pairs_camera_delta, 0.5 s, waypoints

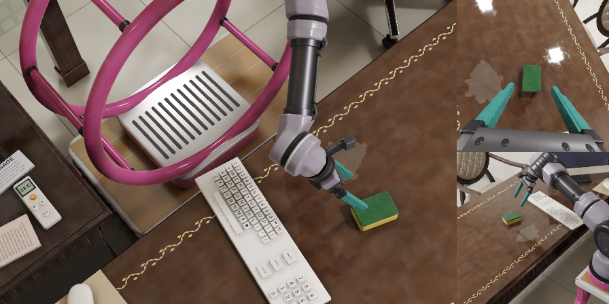R 282 85 1702, 61 37 70, 26 75 -61, 80. Camera 1654, -10 -52 -85

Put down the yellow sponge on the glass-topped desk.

done
